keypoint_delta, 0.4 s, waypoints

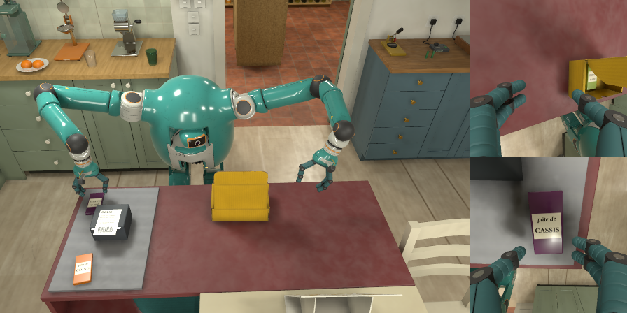R -554 1051 1035, 0 100 0, -99 0 -11, 68, tips 0 -43 145, 12 42 147, -12 42 147. L 280 961 990, -40 90 -16, -92 -39 6, 68, tips 0 43 145, 12 -42 147, -12 -41 147. Base. Camera 1113, 0 64 76, 100 0 0

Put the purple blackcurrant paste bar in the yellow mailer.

R502535496496501497505500499t500500501i500500500m500500500 L500500500504501500496498501t500500500i500500500m500500500 B500500500
